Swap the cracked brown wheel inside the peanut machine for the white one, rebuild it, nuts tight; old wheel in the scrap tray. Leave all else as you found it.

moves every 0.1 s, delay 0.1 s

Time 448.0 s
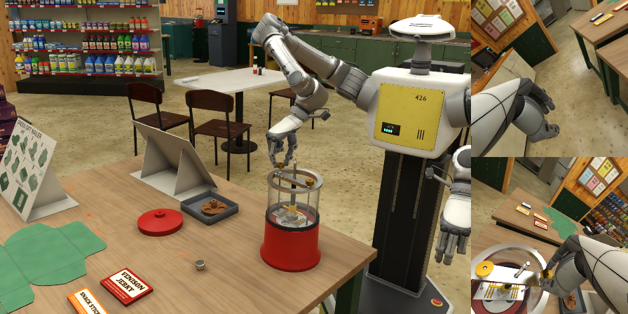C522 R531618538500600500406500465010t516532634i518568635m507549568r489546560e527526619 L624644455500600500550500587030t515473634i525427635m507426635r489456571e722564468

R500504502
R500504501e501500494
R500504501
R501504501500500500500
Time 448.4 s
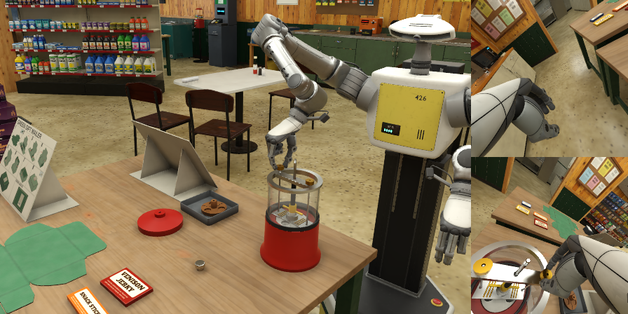C522 R531620538500600500406500465010t516532634i518568635m507549568r489546560e527526618 L624644455500600500550500587030t515473634i525427635m507426635r489456571e722564468

R500504501
hold
hold
R500499502500501500500
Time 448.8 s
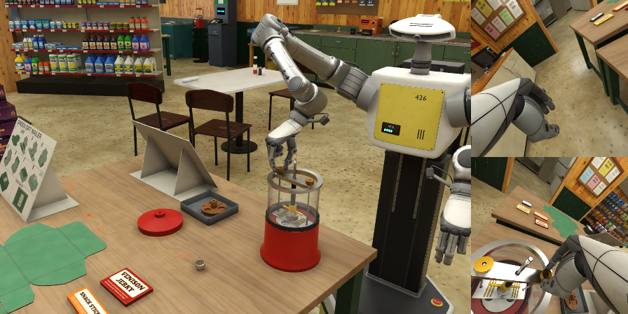C522 R531621538500600500406500465010t516532634i518568635m507549568r489546560e527526617 L624644455500600500550500587030t515473634i525427635m507426635r489456571e722564468

R500499502500506500500
R500499501500514499500
R500500501499529499500
R500499501499544500500
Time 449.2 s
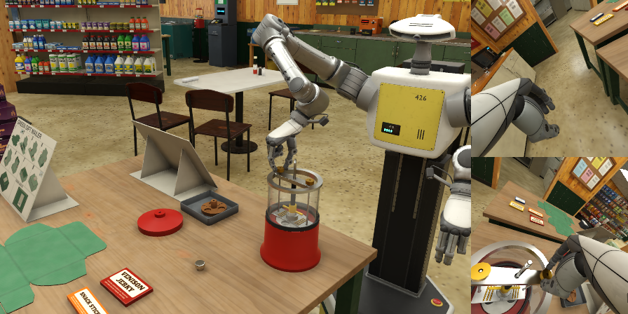C522 R531621538501600499401501485010t516532634i518567635m507549568r489546560e528527612 L624644455500600500550500587030t515473634i525427635m507426635r489456571e722564468

R500499501500552501500e513505454
R500500501501553500500
R500499501501553500500
R500499501500554500500e506517470
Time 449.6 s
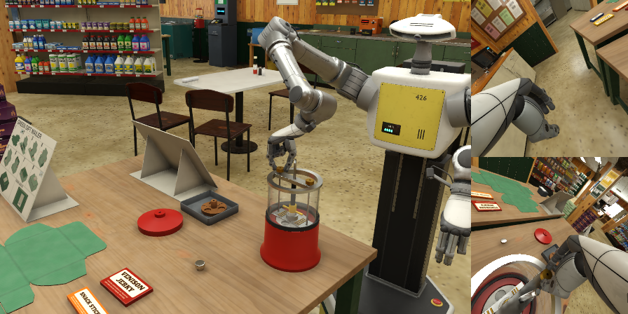C522 R531621538500600499417501556010t516532634i518567635m507549568r489546560e532530596 L624644455500600500550500587030t515473634i525427635m507426635r489456571e721564468

R500500501500554500500
R500499501500553500500
R500500501500553500500
R500500501500554500500e494520492
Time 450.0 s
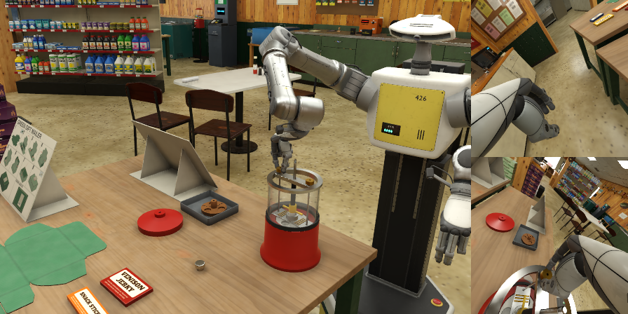C522 R531621538499600500478500598010t516532634i518568635m507549568r489546560e531537590 L624644455500600500550500587030t515473634i525427635m507426635r489456571e722564468

R499499501500554499500
R499499501499553499500
R499500502499554500500
R499500502499554500500e485512521
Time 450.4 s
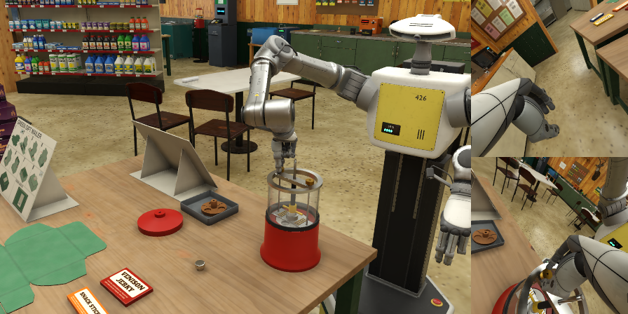C522 R531621538499600501551500586010t516533634i518568635m507549568r489546560e527544593 L624644455500600500550500587030t515473634i525427635m507426635r489456571e722564468

R499500502499554500500
R499499502499553500500t504516495i501485495
R499499502498554499500
R499499502498554499500e487497543
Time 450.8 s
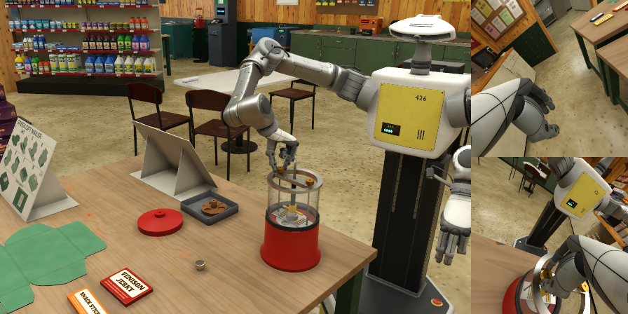C522 R531621538499600502596501527010t516533634i517568635m507549568r489546560e521545606 L624644455500600500550500587030t515473634i525427635m507426635r489456571e722564468

R499499502498554500500
R500499501498554500500
R500499502498554500500
R499499502498551499500e498496544
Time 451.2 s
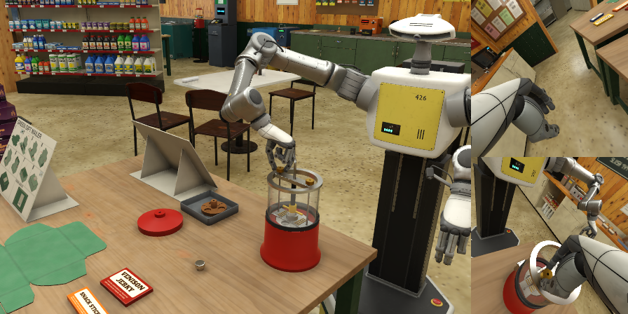C522 R531621538499600502589501454009t516533633i516568635m507549568r489546560e518541625 L624644455500600500550500587030t515473634i525427635m507426635r489456571e722564468

R499499502498533499500
R500499501498513500500
hold
R500499501
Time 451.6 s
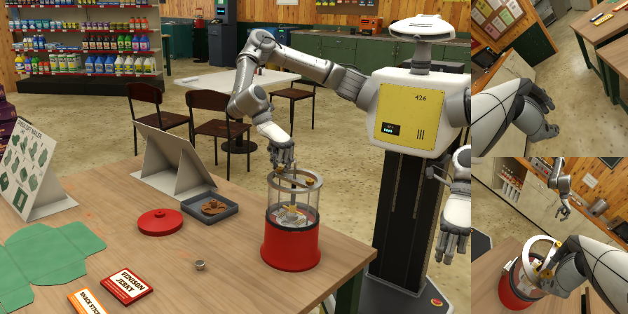C522 R531621538500600501572500430009t516533633i516569635m507549568r489546560e518540632 L624644455500600500550500587030t515473634i525427635m507426635r489456571e722564468

Rt503511497i502488497
R500499501500499500500t501504499i501496499
R500499501500493500500t500499500i500500499
R501499501500475500500i500501500
R501499501500456500500t500499500
